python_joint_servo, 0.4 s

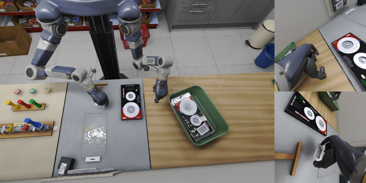R joints 34 54 -91 110 36 -67 3, 427 4 54, 27 -14 -95, 39 92 -2, 43, tips 15 7 124, 15 87 125, 6 44 70, -10 40 63, -22 39 57. L joints 50 20 -11 114 34 -103 -19, 416 348 98, 2 -16 -99, -100 0 -2, 31, tips 16 -15 107, 16 -78 107, 6 -44 74, -9 -40 66, -21 -39 59. Torso joints 597. Base. Camera 809 203 951, -45 4 -89, 5 100 2
right.servo_j([0.597, 0.937, -1.594, 1.928, 0.621, -1.161, 0.046])
right.gripper.move(0.043)
right.move_thumb(0.015, 0.007, 0.124)
right.move_index(0.015, 0.087, 0.125)
right.move_middle(0.006, 0.044, 0.070)
right.move_ring(-0.010, 0.040, 0.063)
right.move_little(-0.022, 0.039, 0.057)
left.servo_j([0.869, 0.344, -0.184, 1.986, 0.591, -1.795, -0.332])
left.gripper.move(0.031)
left.move_thumb(0.016, -0.015, 0.107)
left.move_index(0.016, -0.078, 0.107)
left.move_middle(0.006, -0.044, 0.074)
left.move_ring(-0.009, -0.040, 0.066)
left.move_little(-0.021, -0.039, 0.059)
torso.move(0.597)
base.move(0.000, 0.000, 0.000)

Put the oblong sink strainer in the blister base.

right.servo_j([0.304, 0.932, -1.570, 1.903, 0.578, -1.193, 0.125])
right.gripper.move(0.028)
right.move_thumb(0.015, 0.010, 0.124)
right.move_index(0.015, 0.086, 0.126)
right.move_middle(0.006, 0.044, 0.071)
right.move_little(-0.021, 0.039, 0.057)
left.servo_j([0.869, 0.344, -0.184, 1.986, 0.591, -1.796, -0.332])
left.move_ring(-0.010, -0.040, 0.066)
